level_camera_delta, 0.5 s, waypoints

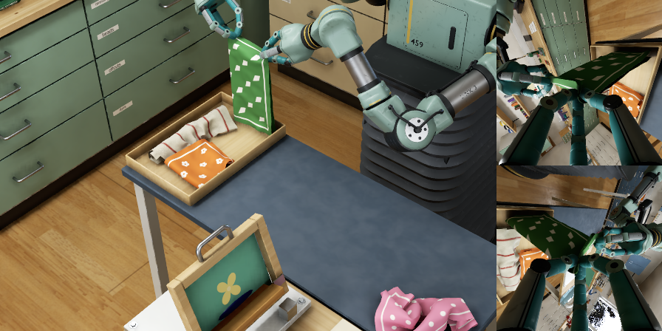R -85 1057 1682, 53 59 -62, 17 -78 -60, 0, tips 0 -10 145, 6 4 143, -4 4 143. L -6 1071 1610, -65 59 48, 62 78 -12, 0, tips 0 9 148, 6 -5 149, -4 -5 148. Base. Camera 1324, -3 66 75, 100 5 0

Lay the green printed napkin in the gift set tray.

R401606393500500500500t500513493i486492491m512491491 L404606396500500500520t500479488i475516481m523515482 B500500500
